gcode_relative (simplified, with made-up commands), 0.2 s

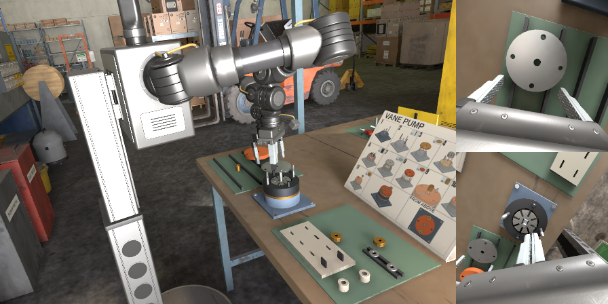R 374 -213 161, 0 0 -100, -83 -56 0, 3. L 525 44 41, -2 -24 -97, -100 10 0, 110. Base. Camera -148 -1005 575, 39 85 -37, 89 -45 -11

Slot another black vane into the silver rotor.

T1 G91 G1 X3.2 Y10.9 Z-11.1 A0.0 B-0.1 C2.8 S0.0
